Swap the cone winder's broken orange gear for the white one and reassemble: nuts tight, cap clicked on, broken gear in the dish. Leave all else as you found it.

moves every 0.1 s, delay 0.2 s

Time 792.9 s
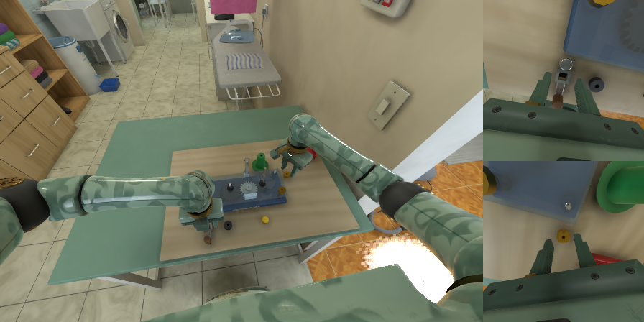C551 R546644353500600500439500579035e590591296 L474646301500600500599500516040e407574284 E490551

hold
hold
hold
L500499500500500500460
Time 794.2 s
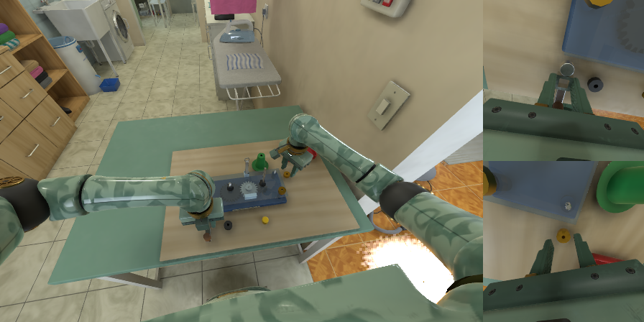C551 R546644353500600500439500579035e590591296 L476639303500600500599500516025e408567288 E490551

L533472531
L526475538
L517479542
L509487544e521497506
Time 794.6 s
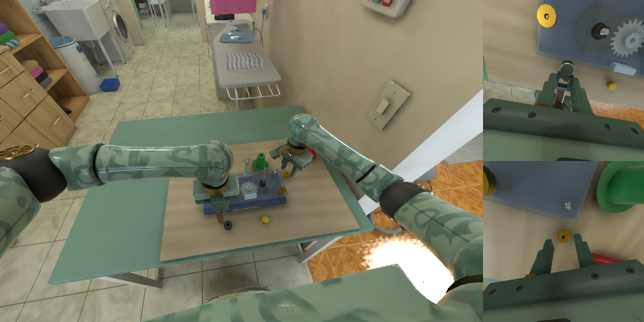C551 R546644353500600500439500579035e590591296 L487627312500600499599501516025e418561295 E490551

L503498537
L500511522
L499514509
L499509501
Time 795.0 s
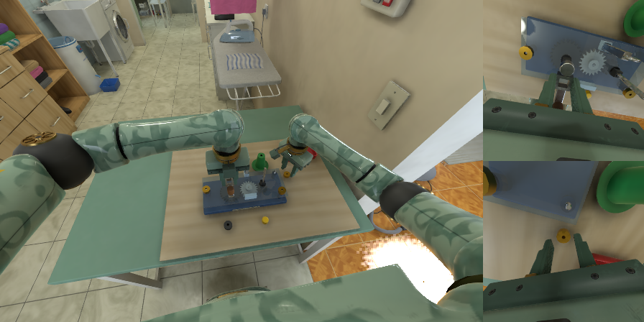C551 R546644353500600500439500579035e590591296 L492622330499600499599501516025e429559298 E490551

hold
hold
hold
L500500500
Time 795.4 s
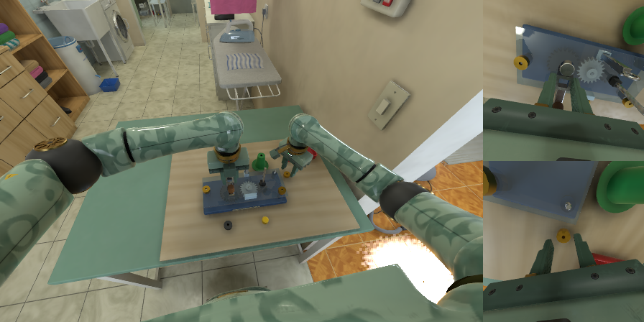C551 R546643353500600500439500579035e590591296 L492625331500600500599500516025e429561297 E490551

hold
L500502500
L499504500
L499505499
L500505499
L500505499
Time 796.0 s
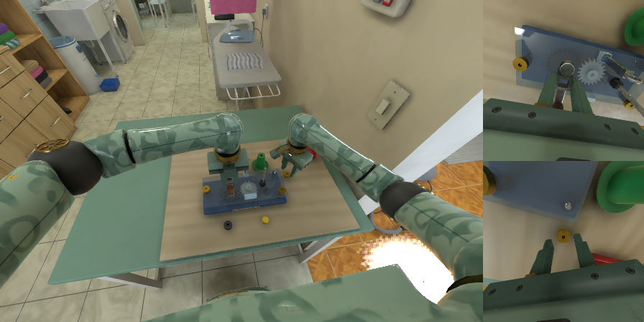C551 R546643353500600500439500579035e590591296 L491627331500600500599500516025e429562297 E490551

L500505500
L500505500
L500505499
L500505499
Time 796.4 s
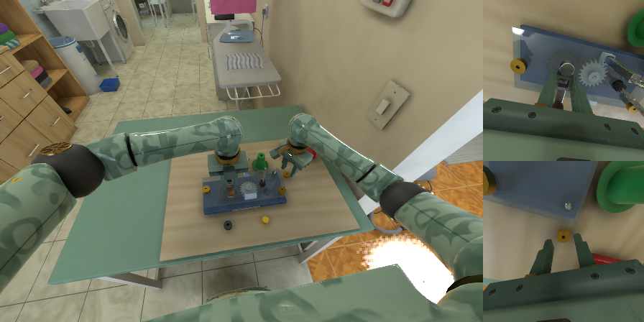C551 R546643353500600500439500579035e590591296 L491629331500600500599500516025e430563297 E490551

L500505499
L500505499
L500505500
L500505500
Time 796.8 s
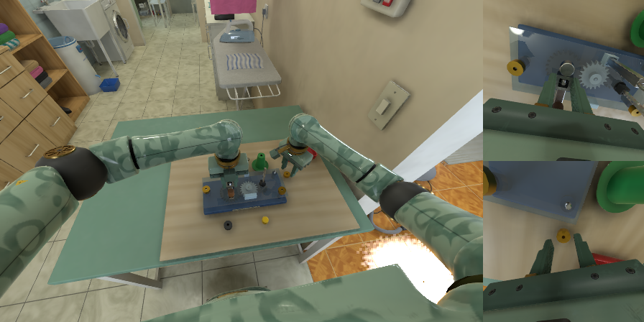C551 R546643353500600500439500579035e590591296 L491632331500600500599500516025e430565296 E490551

L500505499
L500505499
L500505499
hold
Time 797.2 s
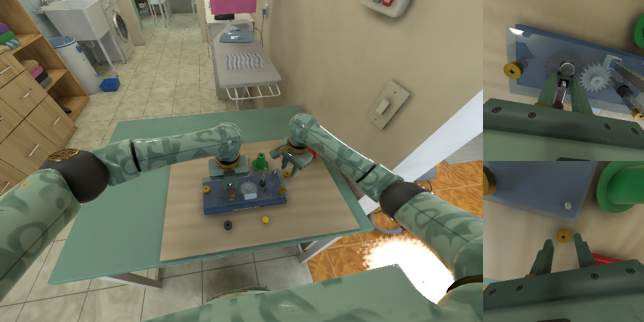C551 R546643353500600500439500579035e590591296 L491634331500600500599500516025e430566296 E490551

hold
L500501500500500500512
hold
hold
hold
